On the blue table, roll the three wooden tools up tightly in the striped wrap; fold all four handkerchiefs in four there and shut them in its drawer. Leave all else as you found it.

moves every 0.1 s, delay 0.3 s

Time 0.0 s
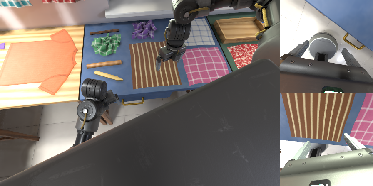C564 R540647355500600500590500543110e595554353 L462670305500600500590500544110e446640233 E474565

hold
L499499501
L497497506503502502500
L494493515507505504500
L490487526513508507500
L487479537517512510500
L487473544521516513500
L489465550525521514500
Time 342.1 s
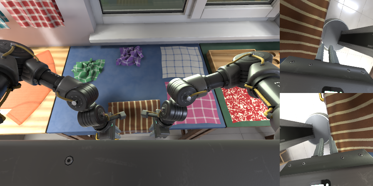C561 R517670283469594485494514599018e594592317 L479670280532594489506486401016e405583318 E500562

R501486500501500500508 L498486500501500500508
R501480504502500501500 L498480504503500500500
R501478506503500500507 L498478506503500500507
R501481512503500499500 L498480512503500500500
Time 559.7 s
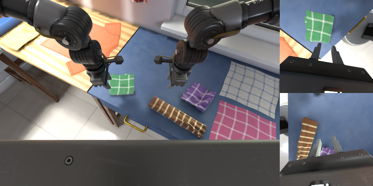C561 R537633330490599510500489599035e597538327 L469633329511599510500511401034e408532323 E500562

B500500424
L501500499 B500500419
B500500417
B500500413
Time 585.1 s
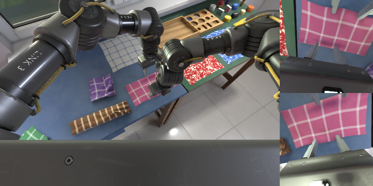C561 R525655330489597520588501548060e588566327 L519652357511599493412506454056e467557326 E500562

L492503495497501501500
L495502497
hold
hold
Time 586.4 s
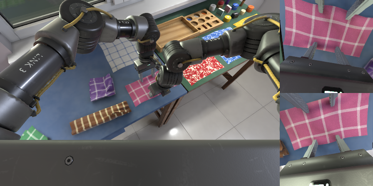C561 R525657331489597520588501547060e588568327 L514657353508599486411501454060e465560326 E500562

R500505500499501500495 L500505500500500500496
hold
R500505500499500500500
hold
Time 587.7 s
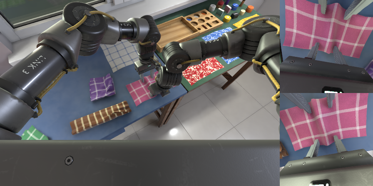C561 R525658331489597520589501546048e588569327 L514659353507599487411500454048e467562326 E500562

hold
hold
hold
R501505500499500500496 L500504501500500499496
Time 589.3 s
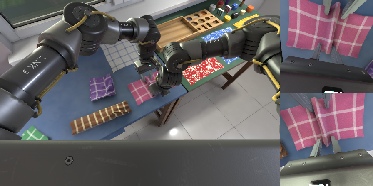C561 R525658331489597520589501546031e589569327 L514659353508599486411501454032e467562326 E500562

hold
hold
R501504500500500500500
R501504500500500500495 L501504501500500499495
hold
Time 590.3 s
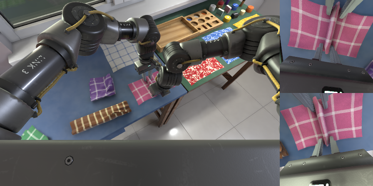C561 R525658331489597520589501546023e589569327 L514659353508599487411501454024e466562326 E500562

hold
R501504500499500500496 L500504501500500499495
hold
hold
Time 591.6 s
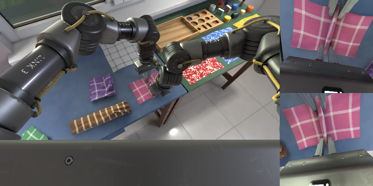C561 R525658331488597520589501546012e589569327 L514659353509599486411501453013e466562327 E500562

L499504500499500500495
R500504500500500499490
hold
hold
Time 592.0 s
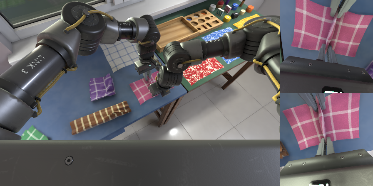C561 R525658331488597519589502546005e589569327 L514658353508599487411501454009e466562327 E500562

hold
hold
hold
hold
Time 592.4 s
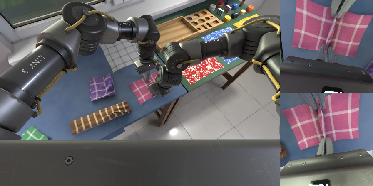C561 R525658331489597520589501546004e588569327 L514658353509599486411501453009e466562326 E500562

R500503500
R500502500 L499503500
R500501500 L499502500
R500500500 L499501500
L499500500
R500499500
hold
R500498500 L500499500
R500496500 L500496500
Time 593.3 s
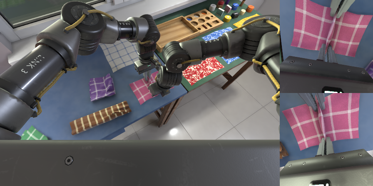C561 R525658331489597520589501546004e588569327 L514658352508599486411501454008e466561326 E500562

R500492500 L500492500
R500489499 L499489500
R500487499 L499487500
R500487500 L500487500
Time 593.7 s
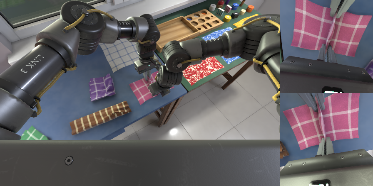C561 R525657331489597519589501546004e588568327 L514658352508599486411501454008e466561326 E500562

R500489500 L500489501
L500494500
hold
R500500500
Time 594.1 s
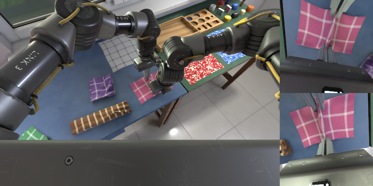C561 R525653331489597520589501546004e589565328 L514653352508599486411501453008e464558327 E500562

hold
hold
R500494500500499500500 L499495500
R500489500500498500500 L498489500501499500500
R500485500500498500500e501485502 L498484501501498500500
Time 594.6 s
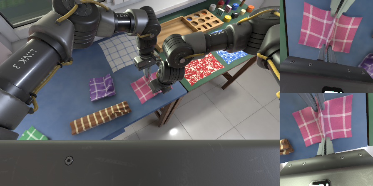C561 R525651331489597519589501546004e588564328 L514651352508599486411501453008e464556327 E500562

R499484500500498500500e500484502 L498483500500498500500
R499482500500498500500e499476503 L497482500500498500500
R499481500500497500500e499473503 L497481500500498500500
R500481501500497500500e500474502 L497481500500497500500
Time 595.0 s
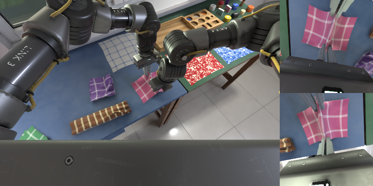C561 R525647331489597519588501548004e589561328 L514647352509599487412501452008e462554328 E500562

R499482500499497500500 L497482500500497500500
R499483501499497500500 L496484500500496500500
R499485501500496500500 L496486500500496500500
R499488502500494500500 L495488499500494500500
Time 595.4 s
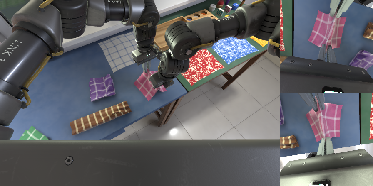C561 R525640332488597519586501551004e588551329 L513640352509599487414501449008e459549329 E500562

R499489503500492500500 L494488499500492500500
R498490505500489499500 L491490499500489500500e484492502
R497491507501486499500 L489491498500487500500
R496492508501483499500 L487492498501484500500
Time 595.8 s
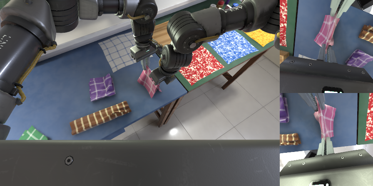C561 R524634332486597518582501557004e589546329 L511634352510599488418502443008e455546329 E500562

R497492509501482500500 L486492497501482499500
R497493509501481500500 L486494497501480499500
R496494509501480499500 L486495496500480499500
R496495509501480499500 L486495496500480500500
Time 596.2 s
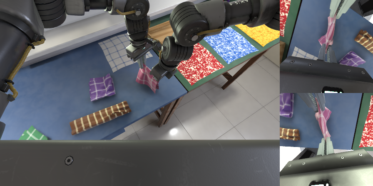C561 R523630335484597516570500572004e591544328 L507630352512599491430502429008e448543330 E500562

R496495509501481499500 L486495496501481500500e477496500
R496496509501481500500 L486496495501481500500e479492499
R495496508501481499500 L487497494501482499500e480492498
R494498507501482499500e494496501 L487498494501483499500
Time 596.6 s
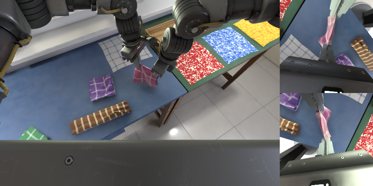C561 R521628339481597512548498588004e592542328 L501628350515599496452503412003e437544331 E500562

R493498507501483499500e494493501 L488497494501483500500
R492498507501484500500 L488498494501483500500
R492499506501484500500 L488499493501484500500
R491498506502485500500 L489498494501485500500
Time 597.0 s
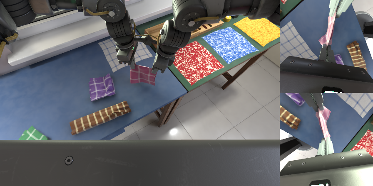C561 R519627342479597508524497597003e591541328 L496627348517599501475506403003e429542330 E500562

R492499505502486500500 L490499494501486500500
R493499504501489499500 L491500495501488500500
R495500503501492499500 L493500496501491500500
R497500502500495500500 L496499497
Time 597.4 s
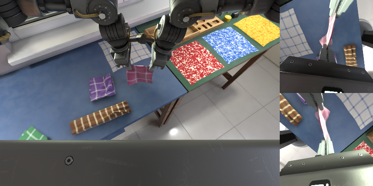C561 R515626344477597506503495600003e588539328 L492626345516598507497507400003e423542329 E500562

R500500501500498500500
hold
hold
hold
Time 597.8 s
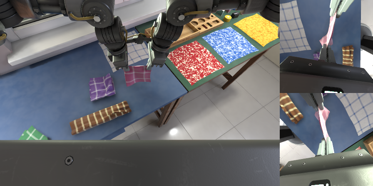C561 R513626346477597504492494600003e586539329 L490626344516598509508508401003e421543329 E500562

hold
hold
hold
R499496500 L498496500
R498492500 L496493500
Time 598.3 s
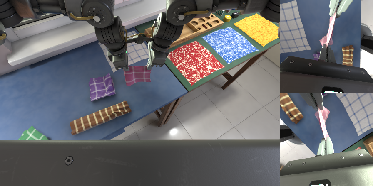C561 R513626346477597504492494600003e586539329 L490626344516598509508508401003e421543329 E500562

R496489500 L495489500e497487498
R496489500 L495488500e498484498
R496489500 L495489500e499484498
R497491500 L496491501e498487498
Le500493499
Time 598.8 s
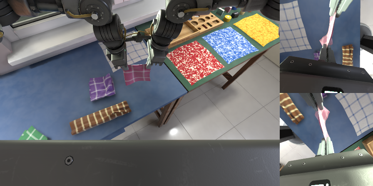C561 R512623346477597504492494600003e585537329 L489623344516598509507508401003e420540329 E500562

R500498500 L499498500
hold
hold
hold
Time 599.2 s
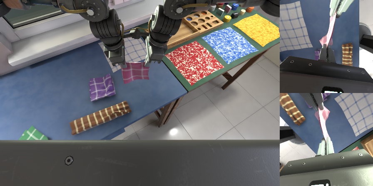C561 R511620346477597504492494600003e584535329 L487620345516598509508508401003e419536328 E500562

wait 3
B500500503
B500500513
B500500529
R499500500 L497500500 B500500545
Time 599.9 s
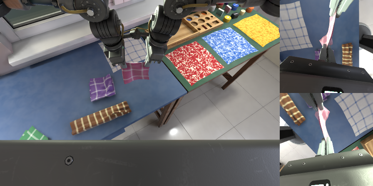C561 R511620346477597504493494600003e584536329 L487621344516598509507508401003e419536328 E500562

R497500500 B500500558
L496500500500499500500 B500500567
B500500575
R500499499 B500500576
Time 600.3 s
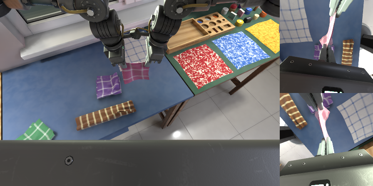C561 R511621346477597504493494600003e585536327 L487621344516598509507508401003e420536329 E500562

B500500577
L499499499 B500500573
R500500500 B500500565
B500500555
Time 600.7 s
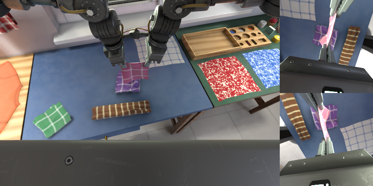C561 R511621346477597504493494600003e586536326 L487621344516598509508508401003e421536330 E500562

B500500543
L502500500 B500500528
R503500500
R504500500 L502500500
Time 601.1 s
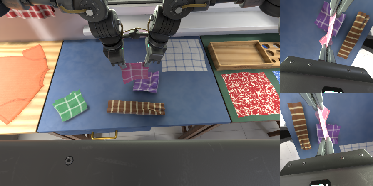C561 R511621346477597504493494600003e585536328 L487621344516598509508508401003e420536329 E500562

hold
hold
hold
hold
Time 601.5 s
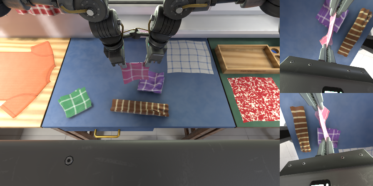C561 R511621346477597504493494600003e583536329 L487621344516598509508508401003e419536328 E500562

L500500500
hold
hold
hold
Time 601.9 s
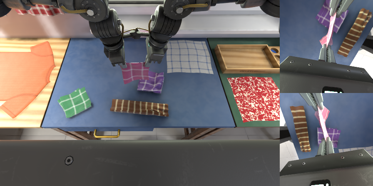C561 R511621346477597504493494600003e584536329 L487621344516598509508508401003e419536328 E500562

hold
hold
hold
R500500500
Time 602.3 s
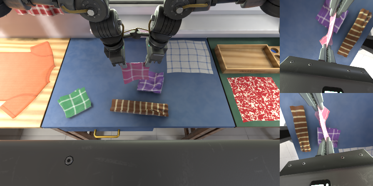C561 R511621346477597504493494600003e584536329 L487621344516598509508508401003e419536328 E500562

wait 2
R494500506 L493500506
R487500512501500500500 L486501512501500500500
R481501518 L480502518
R478502520502500500500 L477502520501501500500
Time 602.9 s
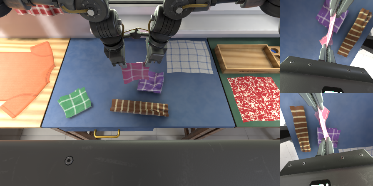C561 R511621346477597504493494600003e584536329 L487621344516598509508508401003e419536328 E500562

R478502521 L476502522501501500500
R479501521502501500500 L477502522
R481501520502501500500 L480502520502500501500
R483502519 L482502519
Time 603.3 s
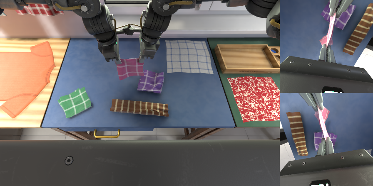C561 R504621353477597505493493599003e576536330 L480621351516598510507509401003e414537327 E500562

R485503517502501500500 L484503517502501501500
R487503515 L486504516
R489504515502501500500 L488504516501501500500
R491504515 L489504516501501500500
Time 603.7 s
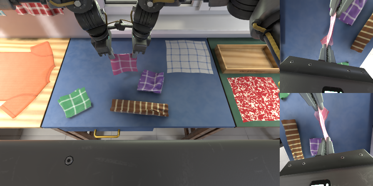C561 R496622361477597507493492599003e566538330 L472622360515598512507511401003e409538326 E500562

R491505514502501500500 L490505515
R492506513 L491506513501501500500
R492506511501501500500 L491507512502501501500
R493506510501501500500 L492507510
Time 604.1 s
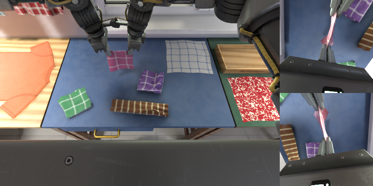C561 R491624367477597509495490599003e559540330 L467624366516598513505512401003e407539325 E500562

R495506508502501500500 L494506507501501500500
R497506505 L496505505501501500500
R498505501501501500500 L497505502
R499504499501501500500 L498505499502500500500e498498499
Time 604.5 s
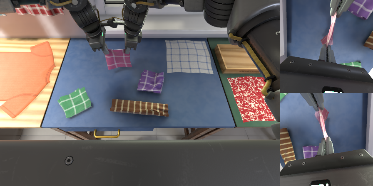C561 R488626371477597510496488599003e553542329 L464627371515598514504514401003e407541325 E500562

R500504498502500500500 L499505497e498498499
R500505497 L499504496502500500500e497502499
R500505495502500500500 L499505496
R500506494 L499506494502500500500
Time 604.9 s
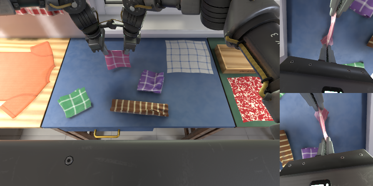C561 R487628371477597512497487599003e551544329 L463629371516597516503515401003e406541325 E500562

R501506492 L500507492
R501507490501500499500 L500506490502500500500
R501507489502500499500 L500506489
R501506489502500500500e506499501 L500506488502500500500
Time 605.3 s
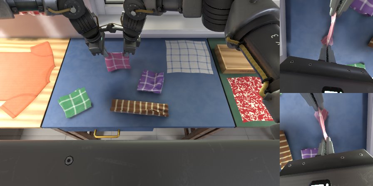C561 R486631370477596514497485599003e553545329 L462631369516597518503518402003e405543324 E500562

R501505489502500500500 L500506488502500500500
R501505488502500500500 L500506488502500501500
R501506486503500500500 L500505487502500501500
R501505486503500500500 L500505486502500500500
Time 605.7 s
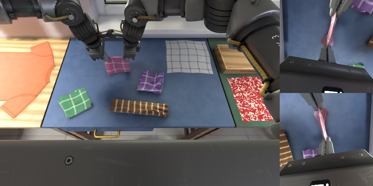C561 R487634366477596517497482598003e555546330 L463634365516597520503520402003e402545323 E500562

R501505486503500500500 L500505486503499500500
R501505486502500500500 L500506486503499500500
R501507485503500500500 L500508485503500500500
R501509484503499500500 L500509484503500500500
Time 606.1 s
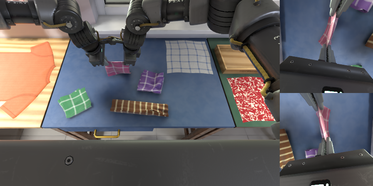C561 R487636360477595520497479598003e557547330 L463636360516596523503523403003e400547323 E500562

R501511484503500500500 L500511484503500500500
R501512484503500500500 L500512484503500500500
R501513484503500499500 L500513484503500501500e500508500
R501514483504500499500 L500514483504500501500e500509500
